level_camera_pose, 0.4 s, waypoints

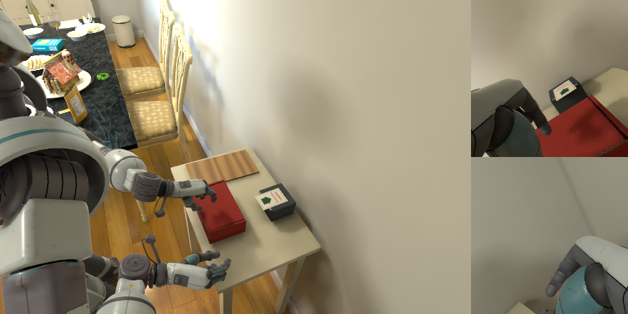R -24 841 429, 63 44 63, 75 -17 -63, 10, tips 22 36 153, 23 80 155, 9 54 93. L -91 906 691, 35 93 15, -84 38 -38, 24, tips 22 -27 153, 22 -89 155, 9 -54 92. Camera 1015, 2 69 73, 100 -3 0
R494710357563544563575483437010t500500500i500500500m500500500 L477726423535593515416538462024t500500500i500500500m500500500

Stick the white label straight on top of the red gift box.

L500717425554581523430558458014t500492500i501507500
